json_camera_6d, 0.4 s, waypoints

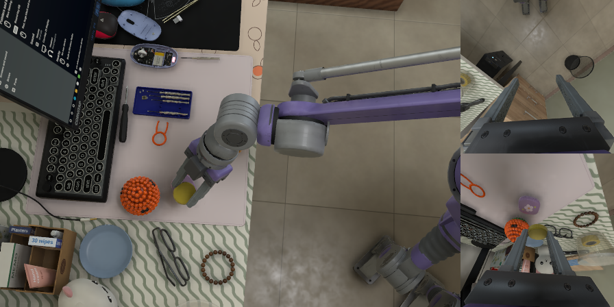R -89 75 970, -42 53 74, 60 77 -21, 39. L 260 514 718, -1 27 96, 73 66 -18, 80. Camera 1054, 1 -27 -96
{"right": {"position": [-0.089, 0.075, 0.970], "rotation": [0.678, -0.356, 0.643, 0.601, 0.772, -0.206], "gripper": 0.039}, "left": {"position": [0.260, 0.514, 0.718], "rotation": [0.687, -0.698, 0.200, 0.726, 0.664, -0.178], "gripper": 0.080}}

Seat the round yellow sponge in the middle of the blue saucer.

{"right": {"position": [-0.161, 0.135, 0.952], "rotation": [0.676, -0.353, 0.646, 0.601, 0.773, -0.206], "gripper": 0.039}, "left": {"position": [0.260, 0.515, 0.718], "rotation": [0.687, -0.698, 0.200, 0.726, 0.664, -0.178], "gripper": 0.080}}
